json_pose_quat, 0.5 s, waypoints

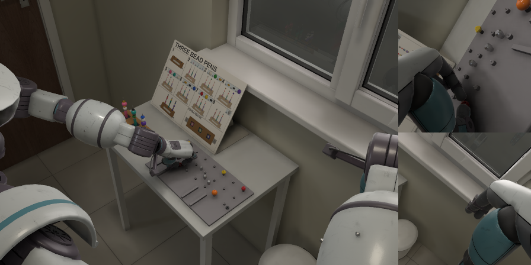R 594 -582 1175, -1 0 -100, 100 0 -1, 119, tips 21 -14 152, 30 130 154, 6 130 155. L 735 74 736, 24 25 -94, -87 49 -9, 0, tips 24 -43 133, 27 -73 136, 9 -54 86. Base. Camera -16 -640 1823, 57 47 -67, 64 -77 0
{"right": {"position": [0.594, -0.582, 1.175], "rotation": [0.003, -0.707, -0.707, 0.003], "gripper": 0.119, "thumb": [0.021, -0.014, 0.152], "index": [0.030, 0.130, 0.154], "middle": [0.006, 0.130, 0.155]}, "left": {"position": [0.735, 0.074, 0.736], "rotation": [0.169, -0.505, 0.845, 0.047], "gripper": 0.000, "thumb": [0.024, -0.043, 0.133], "index": [0.027, -0.073, 0.136], "middle": [0.009, -0.054, 0.086]}, "base": [0.000, 0.000, 0.000]}

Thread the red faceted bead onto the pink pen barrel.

{"left": {"position": [0.722, 0.066, 0.753], "thumb": [0.025, -0.047, 0.131], "index": [0.028, -0.068, 0.134], "middle": [0.009, -0.054, 0.081]}}
